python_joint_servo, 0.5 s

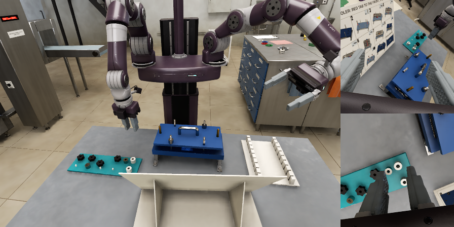R joints 2 30 31 92 5 33 10, 426 -190 186, -11 5 -99, 27 96 1, 30. L joints 41 52 6 69 -123 -93 -115, 512 329 372, 27 -88 -40, -87 -40 29, 94. Torso joints 848. Base. Camera 1075 39 651, -85 -8 -52, -7 100 -4
right.servo_j([0.034, 0.528, 0.539, 1.607, 0.081, 0.582, 0.171])
right.gripper.move(0.030)
left.servo_j([0.708, 0.911, 0.111, 1.207, -2.145, -1.615, -2.011])
left.gripper.move(0.094)
torso.move(0.848)
base.move(0.000, 0.000, 0.000)

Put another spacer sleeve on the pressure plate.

right.servo_j([0.330, 0.835, 0.459, 1.301, 0.022, 0.654, 0.053])
left.servo_j([0.708, 0.910, 0.111, 1.208, -2.145, -1.615, -2.011])
